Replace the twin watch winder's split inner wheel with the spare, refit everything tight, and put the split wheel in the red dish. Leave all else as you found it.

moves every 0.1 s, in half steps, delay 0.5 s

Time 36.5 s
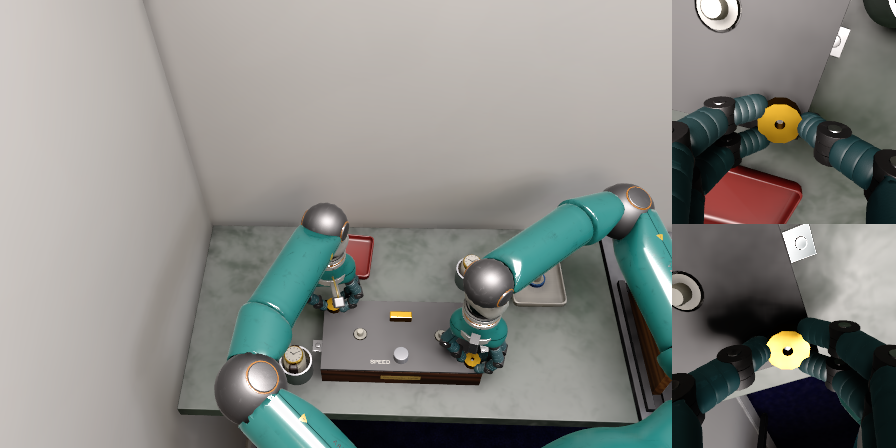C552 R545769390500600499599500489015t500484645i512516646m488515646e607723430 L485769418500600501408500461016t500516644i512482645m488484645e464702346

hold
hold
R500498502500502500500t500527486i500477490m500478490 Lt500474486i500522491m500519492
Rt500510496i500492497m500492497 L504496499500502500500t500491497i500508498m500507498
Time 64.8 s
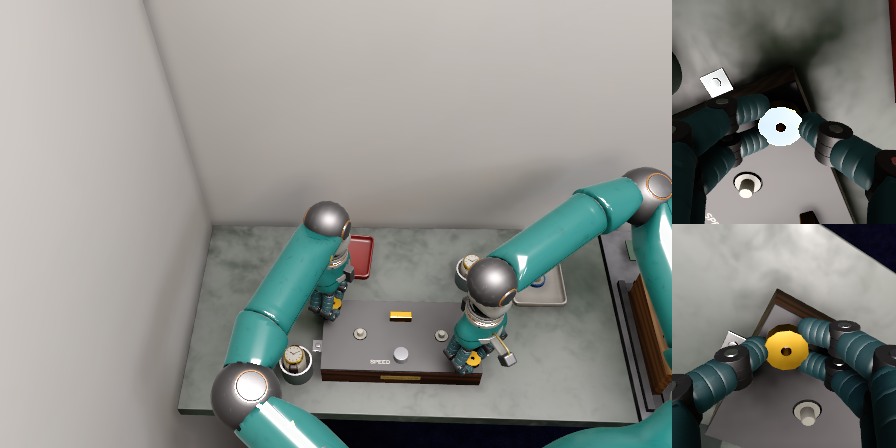C552 R546768390500600500418500443016t500482645i512517646m488515646e611710428 L486768418500600500538500593016t500517644i512483646m488484646e461711348

R498496500502378500500 L500496498500378500500
R498496500500378502500e492518503 L500496498500378500500e507478495
R498498500500378502500 L500496498500378500500
R500498498500378502500 L502498498500378500500
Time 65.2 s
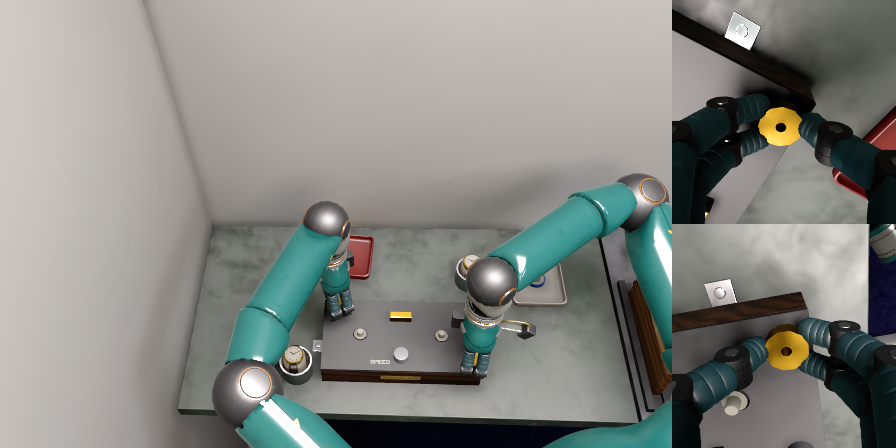C552 R546768390499600499493499400016t500483644i512517646m488515646e610715429 L486768418500600500451500587016t500517644i512483646m488484646e462708347

R500500498502378500500e492520503 L500500498500378500500
R500498498502380500500 L500498498500378500500
R500498498500388500500 L502498500500386500500
R500498500500428500500e498508500 L502498500500428500500e510484499
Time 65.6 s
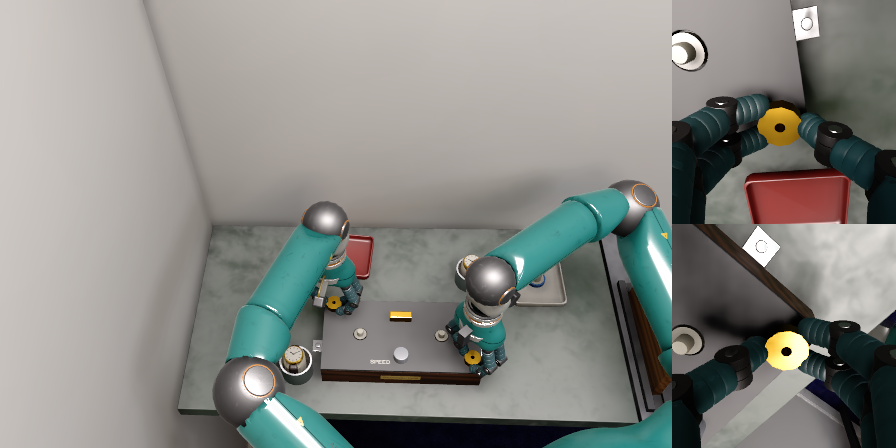C552 R546768390500600499574500432016t500483644i512517646m488515646e608720430 L486768417500600500401500516016t500516644i512483646m488484646e463705347

R500500500500472500500 L500498500500472500500
hold
hold
R500484500500522500500 L500482500500522500500
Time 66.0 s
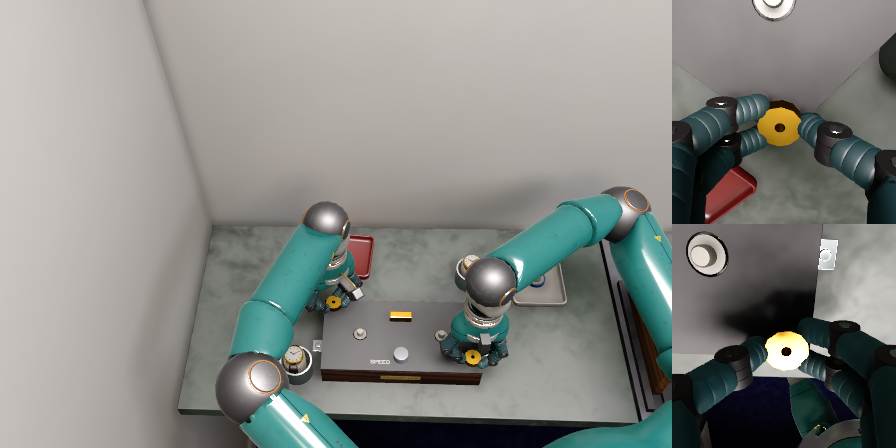C552 R546767390500600500599500514016t500482644i512517646m488515646e606724430 L486767417499600500425500434016t500516644i512483646m488484646e464701346

R500466502500544500500 L500466500500544500500
R504452503500560500500 L499456506500560500500
R513450508500570500500e527444494 L498460514500568500500
R534464526500574500500e558440496 L497482537500572500500
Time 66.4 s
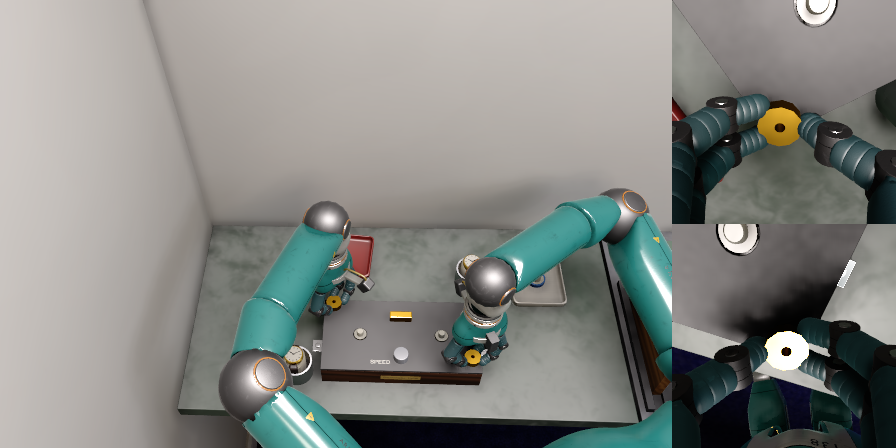C552 R546767390500600500594500535016t500482644i512516646m488515646e606725430 L486767417499600500442500419016t500516644i512483646m488484646e465699346

R554486541500574500500e583464503 L495508555500574500500
R567512550498574498500e592492506 L495542555498574500500
R565528552498574498500 L496562543500568500500
R554550543500574500500 L495572523500544500500
